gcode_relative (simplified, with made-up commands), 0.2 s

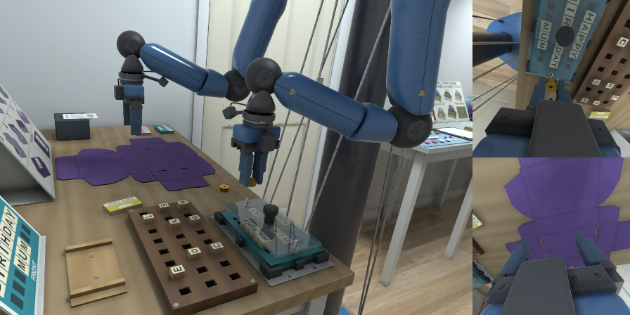R 475 -283 112, 0 0 -100, 0 -100 0, 94. L 294 103 85, 0 0 -100, 99 10 0, 25. Base. Camera 663 676 369, -47 -82 -33, -88 46 9

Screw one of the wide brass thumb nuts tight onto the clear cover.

T2 G91 G1 X0.3 Y1.2 Z-1.3 A0.0 B0.0 C0.0 S0.0
